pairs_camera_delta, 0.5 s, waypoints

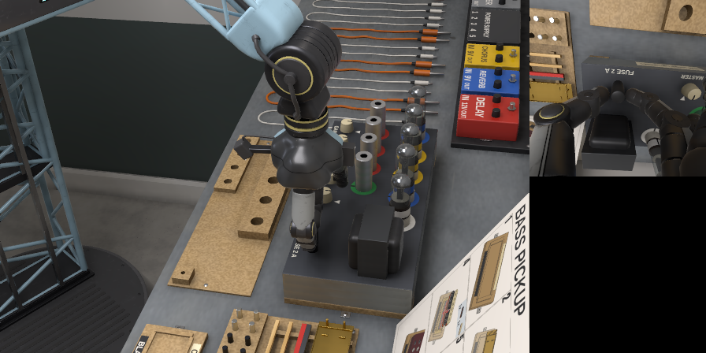R 68 75 1195, 7 80 59, 21 -59 78, 22, tips 0 -24 176, 30 115 165, 0 21 178, -30 114 165. Camera 867, -7 -80 -59

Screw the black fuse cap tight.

position x=-1 y=+0 z=+0 rotation rx=-3.7 ry=-44.6 rz=-32.7 grip=-7 thumb thumb_x=+0 thumb_y=+3 thumb_z=+0 index index_x=+0 index_y=+10 index_z=-8 middle middle_x=+0 middle_y=-3 middle_z=+0 ring ring_x=+0 ring_y=+10 ring_z=-8
